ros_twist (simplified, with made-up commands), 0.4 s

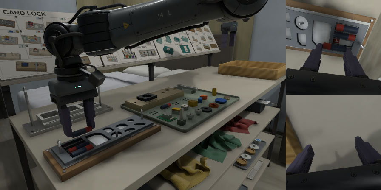R 428 -345 221, 0 0 -100, 0 100 0, 94. L 376 610 66, 0 0 -100, 0 100 0, 49. Base. Camera -42 778 271, 70 -65 -29, -69 -73 -3

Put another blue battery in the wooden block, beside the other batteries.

right_twist: {linear: {x: 0.000, y: 0.000, z: 0.000}, angular: {x: 0.00, y: 0.00, z: 0.00}}
right_gripper: {position: 0.094}
left_twist: {linear: {x: -0.004, y: 0.044, z: -0.035}, angular: {x: 0.00, y: 0.00, z: 0.00}}
left_gripper: {position: 0.040}
cmd_vel: {linear: {x: 0.000, y: 0.000}, angular: {z: 0.000}}
